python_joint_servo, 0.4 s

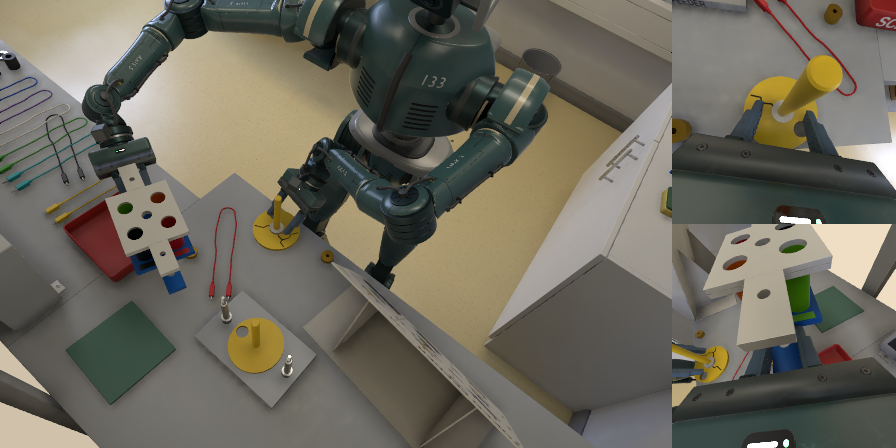R joints 62 67 -69 82 -43 53 -74, 551 -300 183, 39 77 -50, 89 -45 0, 32. L joints 84 -10 -120 108 37 -79 -61, 336 -116 39, 58 -19 -80, -30 -95 1, 56. Torso joints 405. Base. Camera 816 209 941, -52 -20 -83, -54 83 14
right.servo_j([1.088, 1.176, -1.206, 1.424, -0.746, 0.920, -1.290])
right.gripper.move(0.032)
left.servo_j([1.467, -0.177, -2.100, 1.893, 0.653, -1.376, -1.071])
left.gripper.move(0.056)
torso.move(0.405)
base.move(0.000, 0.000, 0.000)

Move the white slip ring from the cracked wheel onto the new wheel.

right.servo_j([1.080, 1.177, -1.201, 1.424, -0.734, 0.917, -1.302])
right.gripper.move(0.000)
left.servo_j([1.435, -0.175, -2.122, 1.839, 0.623, -1.339, -1.088])
